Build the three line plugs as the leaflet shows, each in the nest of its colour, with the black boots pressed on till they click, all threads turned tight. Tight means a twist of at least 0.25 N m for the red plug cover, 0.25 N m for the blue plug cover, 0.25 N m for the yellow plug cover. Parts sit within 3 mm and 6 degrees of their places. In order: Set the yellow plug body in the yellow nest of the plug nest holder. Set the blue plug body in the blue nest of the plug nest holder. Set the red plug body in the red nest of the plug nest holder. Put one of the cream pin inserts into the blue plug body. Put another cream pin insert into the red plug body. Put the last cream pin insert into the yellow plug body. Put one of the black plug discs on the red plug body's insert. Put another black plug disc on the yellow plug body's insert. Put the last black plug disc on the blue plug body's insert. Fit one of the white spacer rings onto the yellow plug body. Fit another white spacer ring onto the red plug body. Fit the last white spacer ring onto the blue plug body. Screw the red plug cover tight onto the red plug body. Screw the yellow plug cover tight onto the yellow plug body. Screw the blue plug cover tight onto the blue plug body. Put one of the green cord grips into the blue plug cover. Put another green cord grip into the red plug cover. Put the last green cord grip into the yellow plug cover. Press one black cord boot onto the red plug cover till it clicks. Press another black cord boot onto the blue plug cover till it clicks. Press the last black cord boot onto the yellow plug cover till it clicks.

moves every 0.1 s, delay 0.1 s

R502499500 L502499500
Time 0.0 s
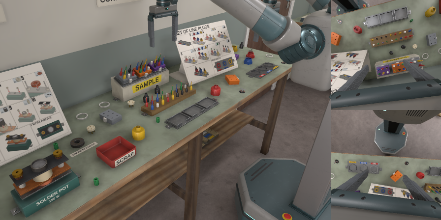C531 R627599600500600500425500434128e678526667 L498597571500600500425500434128e535519494

R502498500 L502497500
R502493500e500495501 L502492500e499495503
R501486500e499488501 L501485500e499487503
R501478500e499480501 L501477500e499479503
R502472499e500475501 L502471499e500474503
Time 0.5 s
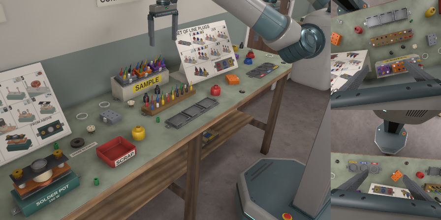C531 R627597600500600500425500434128e678525667 L498595571501600500425501434128e535517494

R502466499e501472500 L502465499e501471503
R502466500e501472500 L502465500e500472504
R501468500e500473501 L502467500e500473504
R501471500e500474501 L502470500e499474504
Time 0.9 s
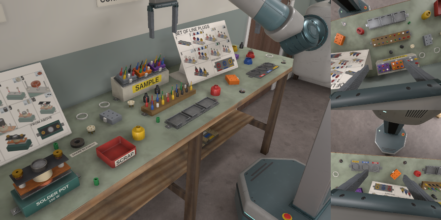C531 R627588599500600500425500434128e678515667 L498587571501600500425501434128e536508494

R501473500e499475501 L501473500e499474504
R501473500e499475501 L501473500e499474503
R502472500e500475501 L502472500e499474503
R502472500e500475501 L502472500e499474503
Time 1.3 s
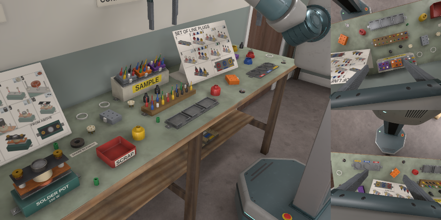C531 R627578600500600500425500434128e678507667 L498576571501600500425501434128e536499495

R502472500e500475501 L502472500e499474503
R502472500e500475501 L502471500e499474503
R501473500e499475501 L502472500e499474503
R501473500e499475501 L502472500e499474503
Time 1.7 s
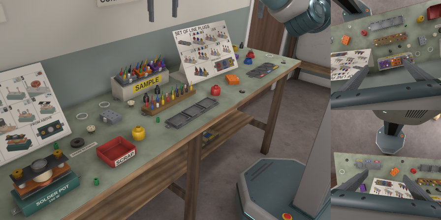C531 R627569600500600500425500434128e678498667 L498567571501600500425501434128e536490494

R502473500e499475501 L502473500e499474503
R502476499e499476502 L501475500e498475503
R502481499e498480502 L501481499e498478503
L502488499e498486503
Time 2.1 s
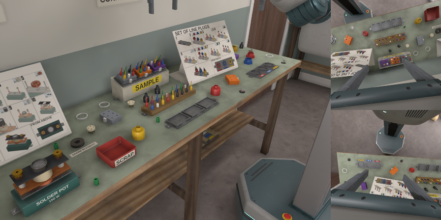C531 R627561600500600500425500434128e678489667 L498559571501600500425501434128e536482494

hold
hold
hold
hold
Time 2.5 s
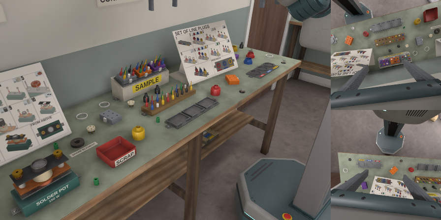C531 R627558599500600500425500434128e677486667 L498556571501600500425501434128e535478494

R502502506500501500460
R502507513500502500460
R502516526500504500460
R501524539500506501473
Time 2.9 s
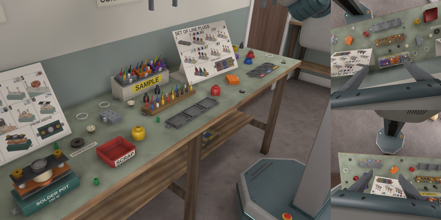C531 R627559602500600500424500435086e678487668 L498556571501600500425501434128e535478494

R501531550500507500500
R501536557500508500500e532535526
R502538560500509500500
R502539561501510501500
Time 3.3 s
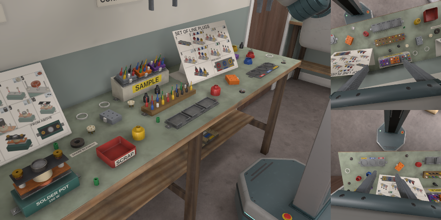C531 R626570618500600499419500441068e686496675 L498556571501600500425501434128e535478494

R502539562501510501500
R501539562501510500500
R501539562501509500500e527532513
R501540562501509500500e526530511
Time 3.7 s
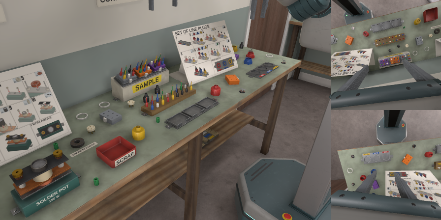C531 R626583638500600499413500450068e697508682 L499556571501600500425501434128e535478494

R501540563501509501500e525528509
R501540563501510501500
R501539562501510501500
R501539562501510500500
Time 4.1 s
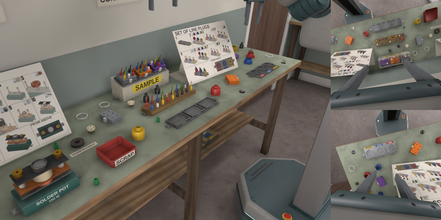C531 R626596658500600499408500460068e706517685 L499556571501600500425501434128e535478494

R501539562501509500500
R500539562501509500500
R500539562501509501500
R500539562501510501500
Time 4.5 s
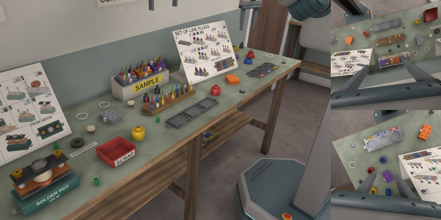C531 R626609678500600499405500470068e710526687 L499556571500600500425500434128e535478494

R500539562501510501500e492523501
R500539562501510501500e489520500
R499539562501509500500e484522499 Le499503505
R499539562501509500500
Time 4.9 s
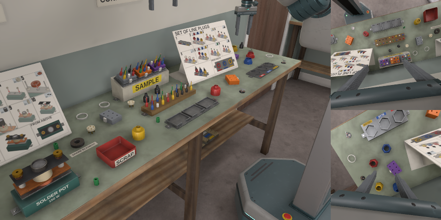C531 R626622698500600499402500480068e709534687 L499556571500600500425500434128e535478494

R499538562501509501500
R499538561501510501500
R499536558502509501500
R498533553502508501500
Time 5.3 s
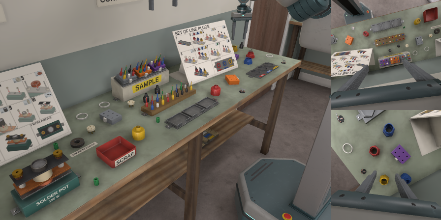C531 R626635719500600498400500491068e703542687 L499556571500600500425500434128e535478494

R499526541502507501500 L501499499
R499518529
R498509516
R498503507501501500500
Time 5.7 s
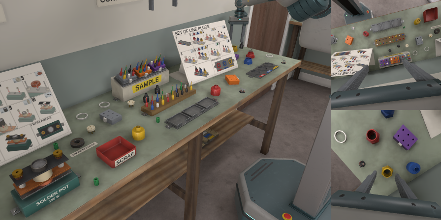C531 R626643731500600499400500498068e694550685 L499556571500600500425500434128e535478494

hold
hold
hold
hold
hold
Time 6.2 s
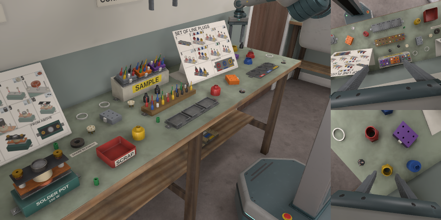C531 R626645733500600500400500498068e691551684 L499556571501600500425500434128e535478494

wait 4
R500502498
R499507497500499501500
R498516496500498501500
R498523496500497500500
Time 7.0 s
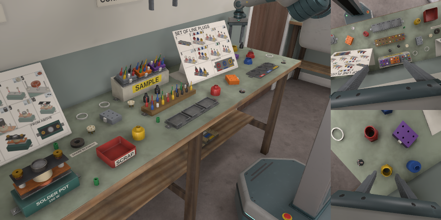C531 R625646733500600500400500498068e691552684 L499556571501600500425500434128e535478494

R499526496
R500525497
R501519499
R501513499
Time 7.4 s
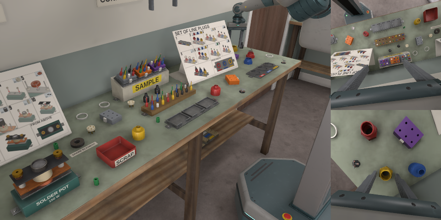C531 R625653732500600500400500496068e688557682 L498556571501600500425500434128e535478494

R501507499
hold
hold
hold
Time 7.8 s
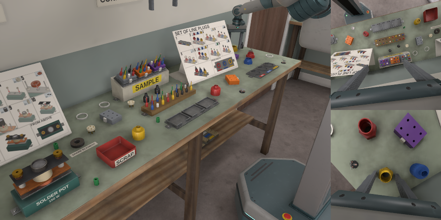C531 R625657732500600500400500496068e687559682 L499556571500600500425500434128e535478494

R501499499500500500477
hold
hold
hold
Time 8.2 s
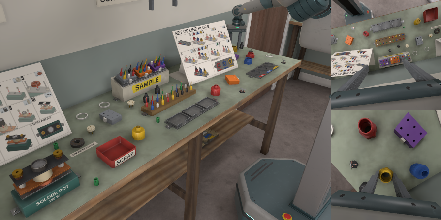C531 R625657732500600500400500496049e687559681 L499556571501600500425500434128e535478494

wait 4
R503498498
hold
hold
hold
R501498499
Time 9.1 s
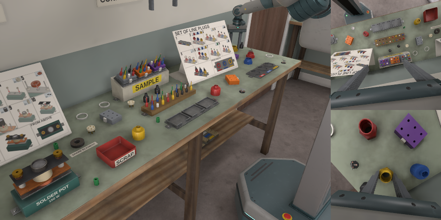C531 R625657732500600500400500496049e688559682 L499556571501600500425500434128e535478494

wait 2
R501493499
R501485499
R502472498
R504462494500499501500
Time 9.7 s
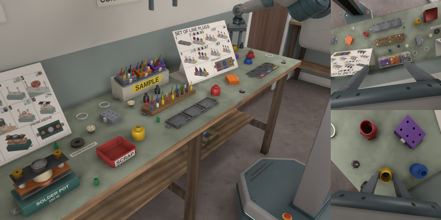C531 R625654732500600500400500496049e688558682 L499556571501600500425500434128e535478494

R511464480500495500500
R519472464500490500500e542475510
R527485450499486500500e548479509
R531493442499484500500
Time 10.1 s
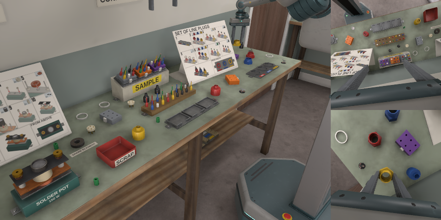C531 R628644725500600501401500489049e698550685 L499556571501600500425501434128e535478494

R533499437499483500500
R533500435499483500500
R533501435499482500500
R533500435499482500500
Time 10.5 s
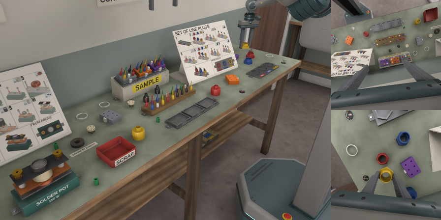C531 R637643708500600501404500473049e715545687 L499556571501600500425500434128e535478494

R534501435499482500500
R534501436499482499500e527497498
R533501436499482499500
R533501436499483499500
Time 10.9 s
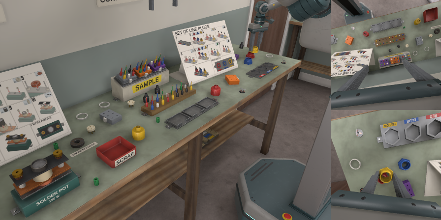C531 R647644688499600501411500454049e727544687 L499556571501600500425500434128e535478494

R533501436499483500500
R533502437499483500500
R530503442499484500500
R525505450499486500500e506504498
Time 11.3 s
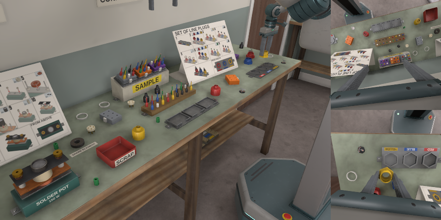C531 R658644668499600501421500438049e735545685 L499556571501600500425500434128e536479494

R518509466499490499500e501506499
R510511480e498506500
R504509491
R502505496
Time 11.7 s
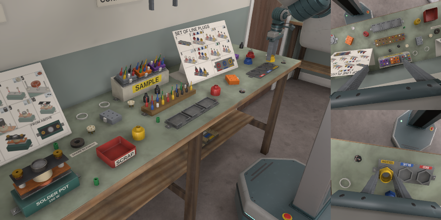C531 R664647655500600500430500429049e737546685 L499556571501600500425500434128e535478494

hold
hold
hold
hold
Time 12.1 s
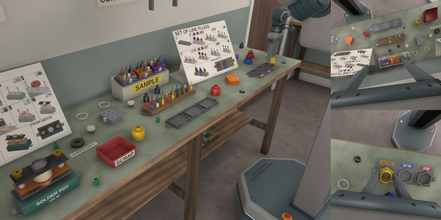C531 R664648654500600500430500428049e736547685 L499556571500600500425500434128e535478494

hold
hold
R500500500
hold
R500500500
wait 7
R500503501
R499508502
R499512502
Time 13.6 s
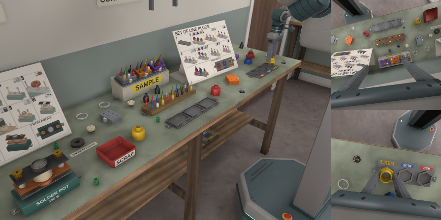C531 R664649654500600500430500428049e736548685 L499556571500600500425500434128e535478494

R499514500
R500513500
R500511500
hold
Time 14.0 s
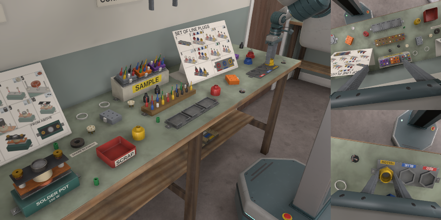C531 R664653655500600500430500428049e735550685 L499556571500600500425500434128e535478494

R501503499
hold
hold
R501500499500500500513
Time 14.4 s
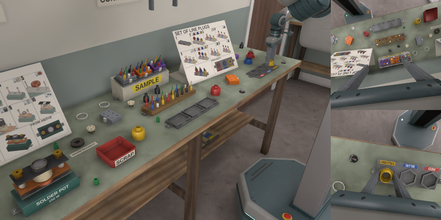C531 R664655655500600500430500428049e734551685 L499556571500600500425500434128e535478494

hold
hold
hold
R500498500
R500493500
